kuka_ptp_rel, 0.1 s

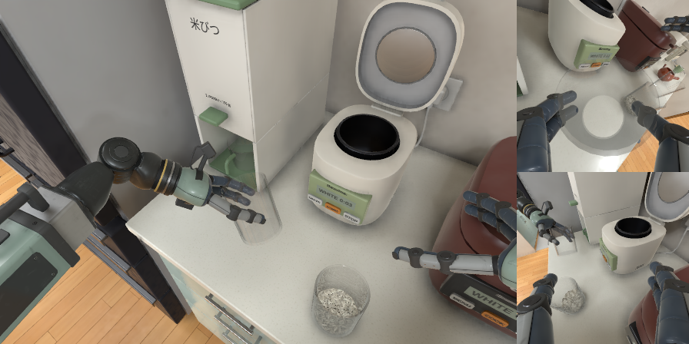R joints 22 98 180 59 -96 7, 671 -202 236, 29 80 -52, 93 -36 -3, 126, tips 0 -75 146, 12 74 147, -12 74 147. L joints 12 88 26 55 -69 43, 607 92 134, 49 -68 -54, -53 -73 44, 77, tips 0 50 145, 12 -45 147, -12 -44 147. Torso joints 621. Camera 338 -159 637, 51 43 -74, 59 -80 -6

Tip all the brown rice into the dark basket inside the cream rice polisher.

L: PTP_REL {A1 0.45, A2 0.07, A3 -1.2, A4 -1.77, A5 -1.34, A6 -5.37}
L: GRIP(62.2)
